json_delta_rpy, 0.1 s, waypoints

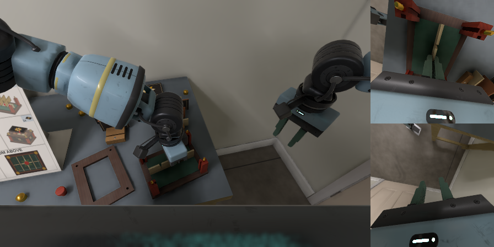R 373 -264 155, 0 1 -100, 78 62 0, 34. L 363 40 46, -1 0 -100, 90 44 0, 4. Base. Head 0 50. Camera 93 0 541, 64 0 -76, 0 -100 0

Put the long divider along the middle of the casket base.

{"right": {"position": {"x": 0.4, "y": -0.1, "z": 1.5}, "rotation": {"roll": 0.1, "pitch": -0.1, "yaw": 0.0}}, "left": {"position": {"x": -0.2, "y": 0.3, "z": -3.8}, "rotation": {"roll": -0.2, "pitch": -0.1, "yaw": 0.0}, "grip": 0.16}, "base": {"forward": -0.2, "left": -0.6, "turn_left": 0.0}, "head": {"pan": 0.2, "tilt": -0.1}}
